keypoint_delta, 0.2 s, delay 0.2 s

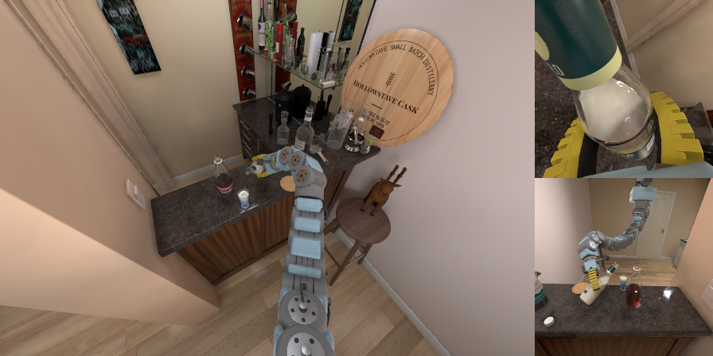R -49 598 596, -64 64 43, -29 -72 64, 58. Base. Head -29 49. Camera 1759, 0 75 66, 100 0 0

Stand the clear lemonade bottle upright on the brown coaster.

R547489495478481498515508506 E500499
